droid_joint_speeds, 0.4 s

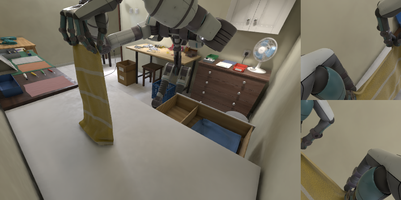R joints 92 35 -36 103 36 -86 35, 867 -189 604, 35 3 -94, 94 6 35, 0, tips 21 45 154, 30 63 155, 5 60 154. L joints 119 22 -67 71 76 -75 12, 908 -10 613, 4 -1 -100, -81 59 -4, 0, tips 17 -44 155, 26 -62 154, 6 -61 155. Torso joints 449. Base. Camera 1265 422 736, -74 -38 -55, -49 87 5

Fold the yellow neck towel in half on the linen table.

[-0.20, 0.10, 0.01, 0.31, -0.07, -0.02, 0.15, 1.00, 0.000, 0.000, 0.000, 0.000, 0.000, 0.000, 0.000, 0.000, 0.000, -0.13, 0.23, -0.04, 0.46, -0.08, 0.12, 0.23, 1.00, 0.000, 0.000, 0.000, 0.000, 0.000, 0.000, 0.000, 0.000, 0.000, 0.002, 0.000, 0.000, 0.000]
